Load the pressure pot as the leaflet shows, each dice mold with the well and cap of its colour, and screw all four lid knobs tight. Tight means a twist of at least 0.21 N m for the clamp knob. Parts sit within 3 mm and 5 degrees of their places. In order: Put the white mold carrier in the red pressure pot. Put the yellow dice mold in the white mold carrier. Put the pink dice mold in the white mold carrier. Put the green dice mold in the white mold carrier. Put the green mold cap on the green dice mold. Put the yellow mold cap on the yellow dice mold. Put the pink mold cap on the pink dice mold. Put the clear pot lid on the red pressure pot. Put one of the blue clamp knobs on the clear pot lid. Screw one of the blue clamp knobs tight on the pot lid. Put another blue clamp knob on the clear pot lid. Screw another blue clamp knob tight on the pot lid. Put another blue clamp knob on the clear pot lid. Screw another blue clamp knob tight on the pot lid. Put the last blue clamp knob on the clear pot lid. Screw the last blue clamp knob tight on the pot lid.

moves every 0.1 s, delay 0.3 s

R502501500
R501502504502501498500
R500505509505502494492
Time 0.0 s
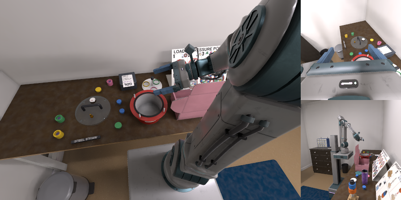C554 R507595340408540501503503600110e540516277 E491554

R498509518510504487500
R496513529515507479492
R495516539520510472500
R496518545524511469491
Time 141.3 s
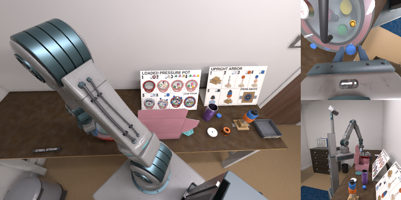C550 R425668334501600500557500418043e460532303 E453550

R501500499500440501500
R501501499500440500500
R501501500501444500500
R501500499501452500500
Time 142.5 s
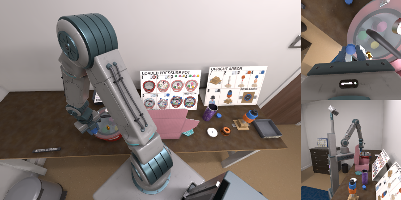C550 R425669334500600500566500575031e470533317 E453550

R501501499499555499500
R501501499499559500500
R501501499499560500500
R501501500499560500500
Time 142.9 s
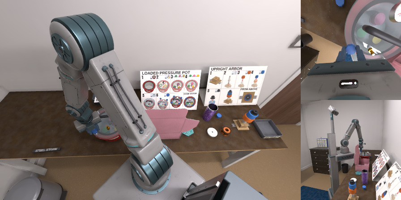C550 R425669334500600500587500550031e468533314 E453550

R502502500499561500500e481505488
R502502500499561499500
R502502500500560499500
R502502500499560499500
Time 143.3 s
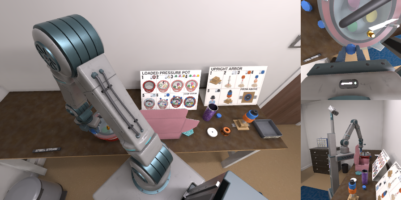C550 R425669334500600500594500466031e464532308 E453550

R502502500499561499500
R502502499499561499500
R502502499498560499500
R502502499498560500500
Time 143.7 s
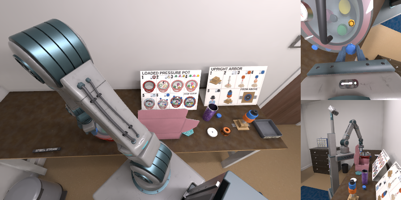C550 R425669334499600500533501406031e459533301 E453550

R502502499498561500500
R503502499498561500500e479512487
R503502499498560501500
R502502499499560501500
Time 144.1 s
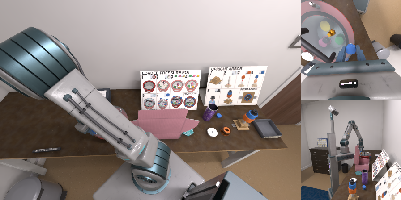C550 R425669334500600501448501415031e454534294 E453550

R502503499499561501500
R502503500499561501500
R502503500499561500500e477517484
R502503500500560500500
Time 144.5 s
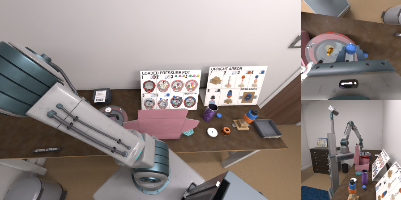C550 R425668334500600500401500487031e449536287 E453550

R502503500500560500500
R502503500500561500500e475522482
R502503500500561500500
R502503500500561499500
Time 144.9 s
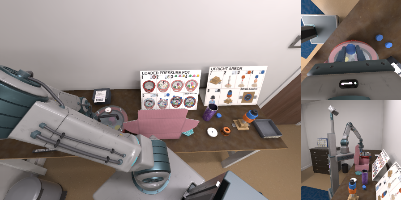C550 R425668334500600499427500569031e443540279 E453550

R502503501499560499500
R502503501499560500500e477528486
R502503501499557500500
R502503501500549500500
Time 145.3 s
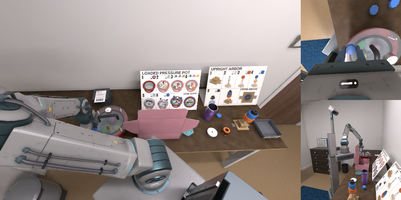C550 R425668334499600500508500600031e437546270 E453550

R503503501500529500500
R503503501500511500500
hold
hold
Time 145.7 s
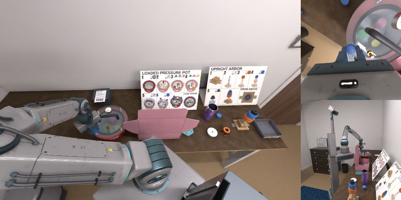C550 R425668334499600500578500563031e431553263 E453550

R501501500500500500500
hold
hold
hold
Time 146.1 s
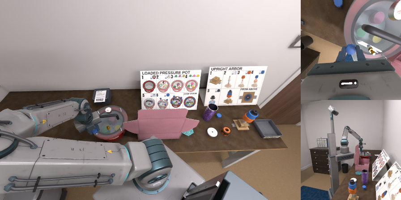C550 R425668334500600500584500555031e431554262 E453550

R501501499500500500500
hold
hold
hold
R501501500500499500512
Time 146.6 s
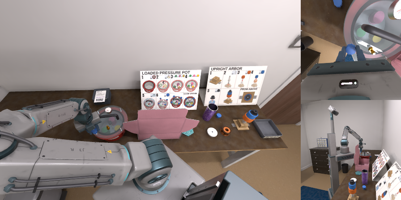C550 R425668334500600500584500554031e431554262 E453550

hold
R501501499500500500500
hold
R501500499500499500500
R502501500500483500500
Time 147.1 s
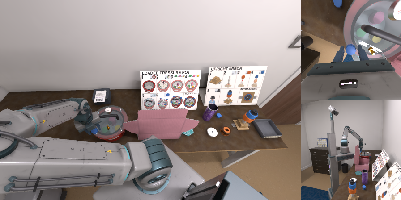C550 R425668334500600500584500554043e431554262 E453550

R502501500500463500500
R502501500500448500500
R501501500501442500500e505491521
R501500500501440500500
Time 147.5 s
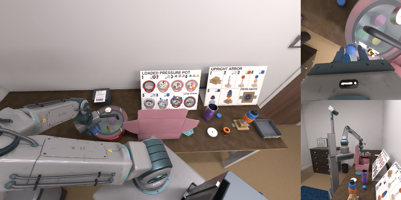C550 R425669334500600500574500568043e431553263 E453550

R501500499500440500500
R501500499500440500500
R501500499501440500500
R501500499501439500500e506494521
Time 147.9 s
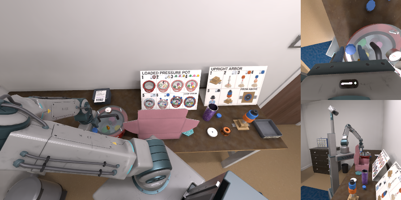C550 R425669334500600500499500600043e436546270 E453550

R501500499500439500500
R500500499500440500500
R501500499500440500500
R501500499500440500500
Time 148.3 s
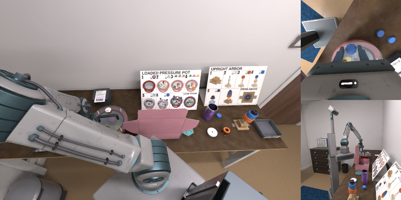C550 R425669334500600500422500562043e443540279 E453550

R501500499500440500500
R501500499501440500500e504500519
R501500499501440500500
R500501499500440500500
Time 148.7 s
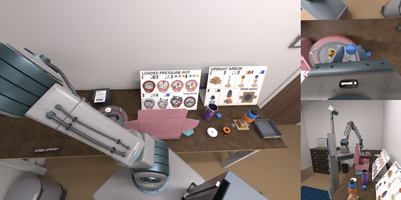C550 R425669334500600500402500479043e449536288 E453550

R500500500500440500500
R501500499500440500500
R501500498501440501500e504503518
R501500499501440501500
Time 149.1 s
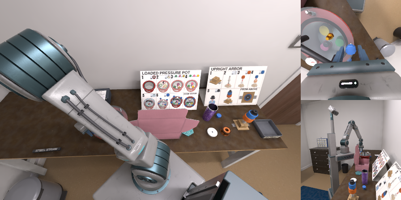C550 R425669334500600500454500411043e454534295 E453550

R501500499501440500500
R501501499501440500500
R501501499500440500500
R501500499500440500500
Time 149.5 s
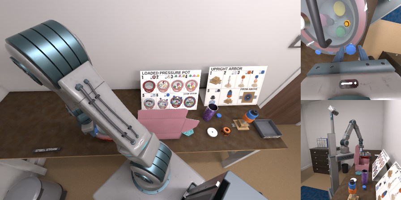C550 R425669334500600500540500408043e459533301 E453550

R501500499501440500500
R500500499501440501500e504506518
R501501499500440501500
R501501499500443500500
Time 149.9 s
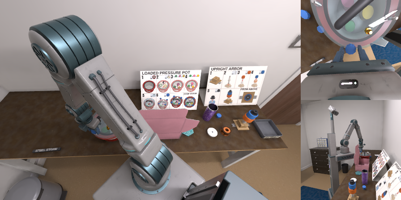C550 R425669334500600500596500473043e463533308 E453550

R501501499501447500500
R500500499501462501500
R501500499500481501460
R501500499500494500460
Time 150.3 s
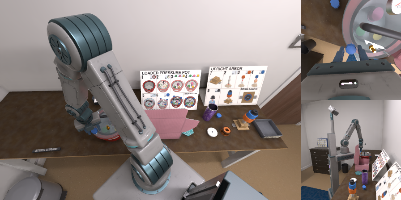C550 R425669334500600500584500555043e467533314 E453550

R501501499500499500467
hold
hold
hold
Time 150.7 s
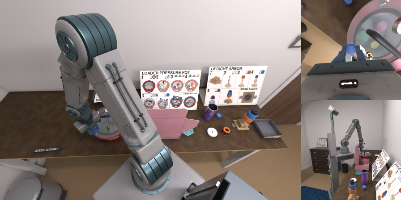C550 R425668334500600500566500575031e470533317 E453550

R500501498500522500500
R500501498500543500500
R500501499499554500500
R501501499499556500500e483503490
R501501499499558500500
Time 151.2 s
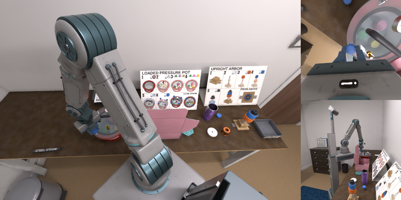C550 R425668334500600500574500567031e469533316 E453550

R501501499499558500500
R501501499499557500500
R501502499499557500500
R501502499499557500500
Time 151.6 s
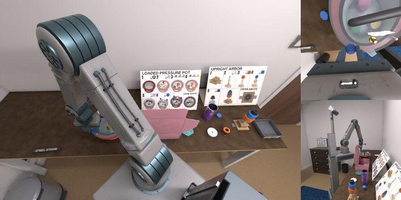C550 R425669334500600500600500493031e465532309 E453550

R502502499499557500500
R502502499499557499500
R502502499499557499500e481508488
R502502499498557500500
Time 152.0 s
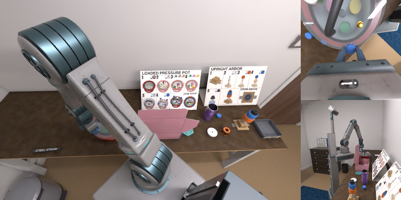C550 R425669334500600500561501421031e461532304 E453550

R502502499498558500500
R502502499498558500500
R502502499498557500500e480511488
R502502499498557500500
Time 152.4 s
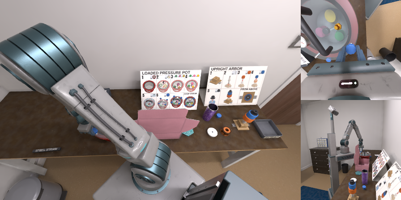C550 R425668334500600501482501402031e456533297 E453550

R502502499498557501500
R502503499499557501500
R502503499499557501500
R502503499499557501500
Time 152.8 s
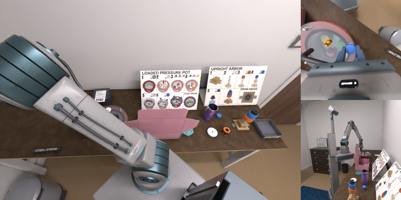C550 R425668334501600501415501448031e451535290 E453550

R502503499499557501500e478516485
R502503499500558501500
R502503499500558500500
R502503499500557500500
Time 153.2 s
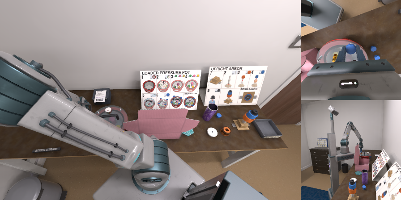C550 R425668334501600500404501529031e446538283 E453550

R502503499500556500500
R502503500500554500500e477523485
R502503500500551500500
R502503500500544500500
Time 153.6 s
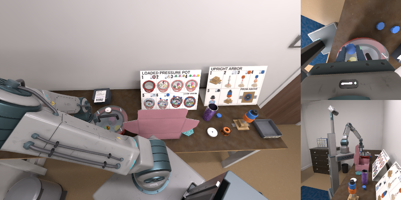C550 R425668334500600500458500591031e440542275 E453550

R502503500500536500500
R502503500499528500500
R502503500499521500500
R502503500499513500500
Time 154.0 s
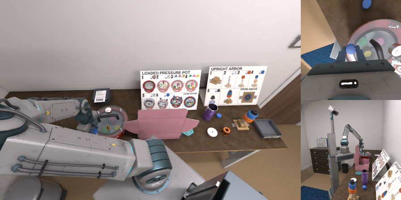C550 R425668334499600500529500596031e435548268 E453550

hold
hold
R502502500499500500517
hold
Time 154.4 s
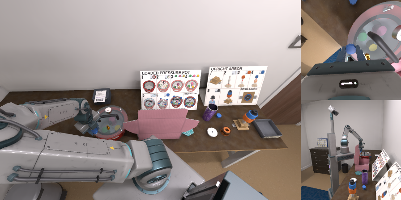C550 R425668334500600501557500582031e433550266 E453550

hold
R501500499500500500500
hold
hold
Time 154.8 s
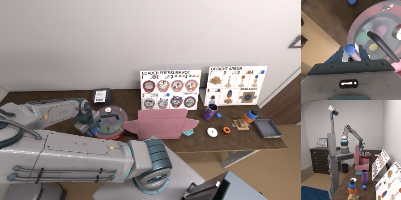C550 R425669334500600500558500582048e433551266 E453550

hold
hold
R501493499
R502485500e500500497
R507475505502499501500e506494497
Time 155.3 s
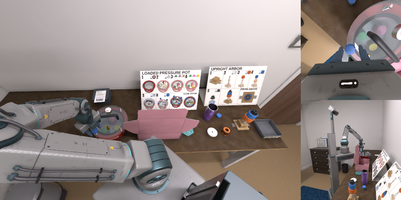C550 R425668334500600500558500582048e433551266 E453550

R515470513505498502500e512488500
R530471526508496503500
R543477537511494503503
R551484543513494502500
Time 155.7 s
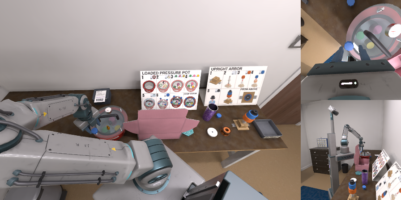C550 R427661336499600502557499582048e436548264 E453550

R556489543514494501500
R559492541513494499500
R561493539512495498500
R563495535511496495500
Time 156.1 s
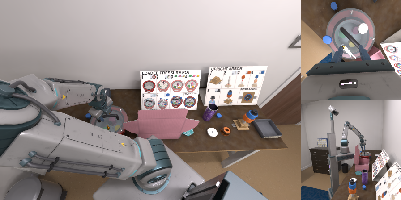C550 R445652351494598517550488586051e447537270 E453550

R565496531510497493500
R567496527508497491500
R569497524506498489500
R571498519504499487500
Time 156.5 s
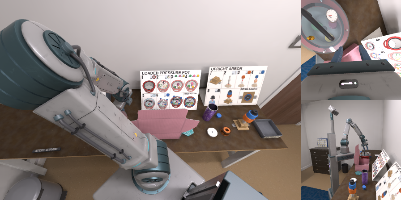C550 R470650366497595532543472586051e462528286 E453550

R572499514503500486503
R573500510502501485500
R574502506500502485500
R573503503499501485500
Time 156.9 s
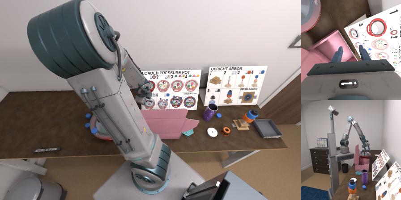C550 R499648375510591539535459585052e475525298 E453550

R572503500498501486500
R571504497498501487500
R568505495498500487500
R569504493497500488500
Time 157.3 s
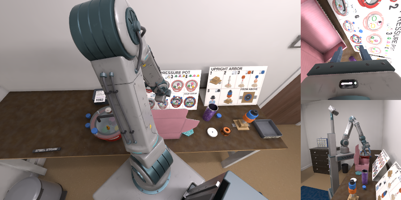C550 R529648377530587539526453584054e485525307 E453550

R572505492496500489500
R572506491496499491500
R572507490496499493500
R572509490495499497500
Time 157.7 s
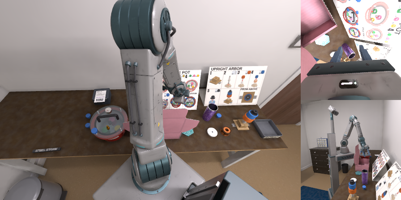C550 R558648375545582535518453587054e499526315 E453550

R570512492494498500500
R568516494493497506500
R566519496492498511500
R561524501491498518500e550531517
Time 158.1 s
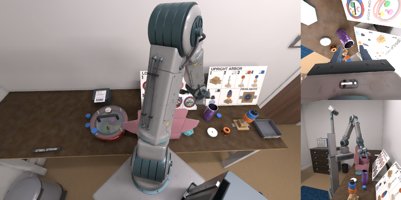C550 R587651372551581530512459590054e517530322 E453550

R553529506491498524500e552541522
R543532509492498528500e552550523
R534533510493498528500
R525535511493499527500
